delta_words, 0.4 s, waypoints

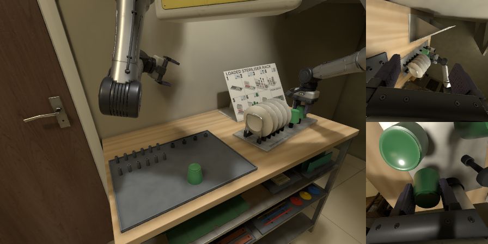R 588 382 840, -1 100 1, -40 -1 92, 47. L -64 164 851, 76 45 48, 44 -89 14, 94. Base. Camera 474, -3 45 89, 100 6 0

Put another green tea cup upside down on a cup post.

R right 1 down 3 open 25 L right 0
